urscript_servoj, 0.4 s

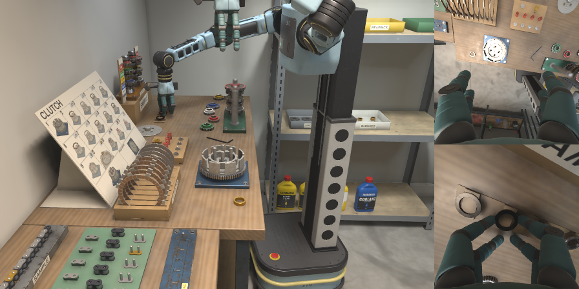R joints 77 11 -93 46 84 -77 112, 596 -108 19, 0 0 -100, 25 -97 0, 33, tips 19 -25 131, 19 24 131, -19 13 129, -19 -12 129. L joints 145 69 -114 96 -68 116 -62, 404 381 386, 0 0 -100, 0 -100 0, 112, tips 19 66 131, 19 -66 131, -19 -66 131, -19 66 131. Torso joints 765. Base. Camera 545 1430 561, -10 -90 -42, -99 11 0
servoj([1.3465, 0.1908, -1.6273, 0.8051, 1.4730, -1.3438, 1.9532]) # right
rq_move(180) # right
set_thumb([0.019, -0.025, 0.131]) # right
set_index([0.019, 0.024, 0.131]) # right
set_middle([-0.019, 0.013, 0.129]) # right
set_ring([-0.019, -0.012, 0.129]) # right
servoj([2.5295, 1.2035, -1.9876, 1.6753, -1.1846, 2.0179, -1.0813]) # left
rq_move(0) # left
set_thumb([0.019, 0.066, 0.131]) # left
set_index([0.019, -0.066, 0.131]) # left
set_middle([-0.019, -0.066, 0.131]) # left
set_ring([-0.019, 0.066, 0.131]) # left
set_torso([0.765])
set_base([0.000, 0.000, 0.0000])

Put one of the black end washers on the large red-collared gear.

servoj([1.3609, 0.2042, -1.6255, 0.8350, 1.4764, -1.3587, 1.9637]) # right
rq_move(213) # right
set_thumb([0.019, -0.021, 0.130]) # right
set_index([0.019, 0.019, 0.130]) # right
set_middle([-0.019, 0.019, 0.130]) # right
set_ring([-0.019, -0.019, 0.130]) # right
set_base([0.000, 0.000, -0.0001])
